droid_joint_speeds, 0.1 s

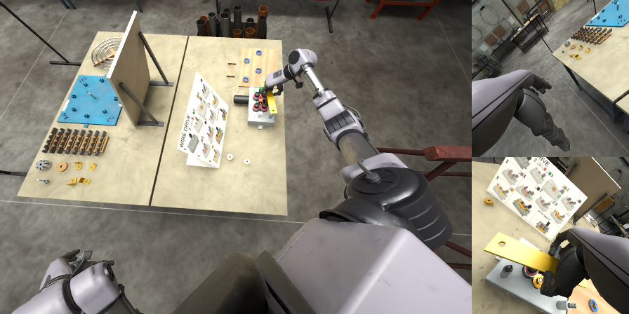R joints 23 46 69 75 -79 -61, 507 -540 163, 0 0 -100, 71 70 0, 18, tips 15 24 109, 23 68 110, 5 44 63, -12 42 56, -28 39 51. L joints -3 29 140 3 -109 49, 379 394 288, 0 0 -100, -78 -63 0, 96, tips 15 12 123, 26 -105 124, 5 -106 125, -16 -106 122, -40 -102 103. Torso joints 637. Base. Camera 199 -34 842, 24 -21 -95, -66 -75 0

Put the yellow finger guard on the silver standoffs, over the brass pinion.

[0.16, -0.10, -0.23, -0.31, -0.04, 0.16, 0.97, 0.000, 0.000, 0.000, 0.000, 0.000, 0.000, 0.000, 0.000, 0.000, 0.000, 0.000, 0.000, 0.000, 0.000, 0.000, 0.01, -0.01, 0.00, 0.00, 0.00, -0.01, 0.00, 0.000, 0.000, 0.000, 0.000, 0.000, 0.000, 0.000, 0.000, 0.000, 0.000, 0.000, 0.000, 0.000, 0.000, 0.000, 0.000, 0.000, 0.000, 0.00]
